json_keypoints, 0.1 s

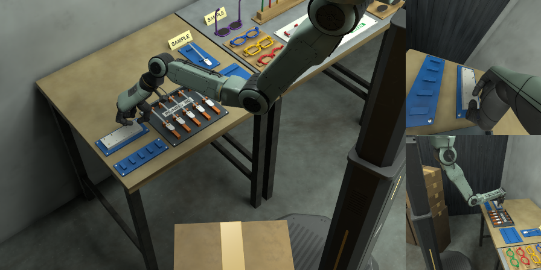R 671 172 32, -1 -1 -100, 69 72 -1, 3, tips 22 40 129, 24 72 131, 8 53 89, -13 49 80. Base. Camera -288 944 1324, 43 -50 -75, -80 -60 -5
{"arm": {"points": [671.4, 173.1, 151.9, 662.6, 163.8, 32.0, 678.6, 180.4, 31.7], "thumb": [22.4, 40.2, 128.6], "index": [24.2, 72.2, 130.9], "middle": [7.7, 52.5, 89.5], "ring": [-13.2, 48.6, 79.6]}, "base": [0.0, 0.0, 0.000]}

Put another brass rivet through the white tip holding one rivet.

{"arm": {"points": [697.7, 215.9, 152.2, 690.0, 207.2, 32.2, 705.8, 223.6, 32.2], "thumb": [22.5, 39.8, 128.6], "index": [24.2, 72.0, 130.8], "middle": [7.4, 52.0, 89.3], "ring": [-13.2, 48.6, 79.7]}}
